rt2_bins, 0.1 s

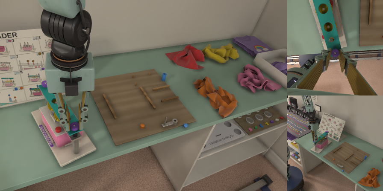R 495 19 180, 0 0 -100, 61 -79 0, 28. Base. Camera 78 -310 780, 72 20 -66, 39 -91 14

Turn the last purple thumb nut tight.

0 128 128 128 129 128 96 255 128 128 128
